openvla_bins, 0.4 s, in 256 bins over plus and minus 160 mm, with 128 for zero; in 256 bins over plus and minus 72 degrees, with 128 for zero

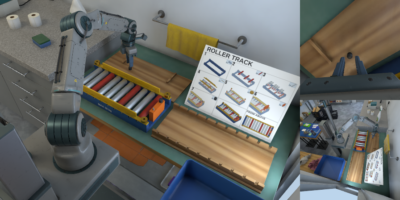R -111 -205 1426, -1 71 70, 43 64 -64, 28. Base. Camera 912, 1 -71 -70

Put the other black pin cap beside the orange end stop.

128 139 139 128 128 129 65 128 128 128
